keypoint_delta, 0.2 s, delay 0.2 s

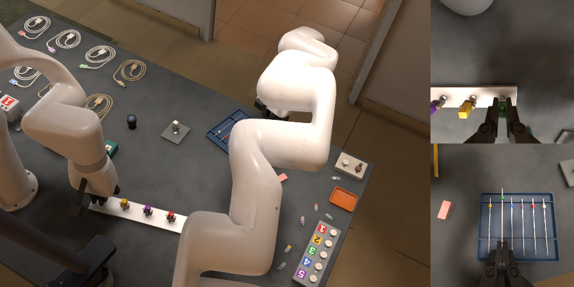R 213 955 819, -29 90 -31, -72 0 69, 1. L -213 956 564, 0 100 0, -97 0 25, 11. Camera 1763, 6 79 61, 100 -7 0

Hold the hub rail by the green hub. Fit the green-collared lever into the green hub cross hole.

R427476479488501511492497501 L500500500512499497489499503
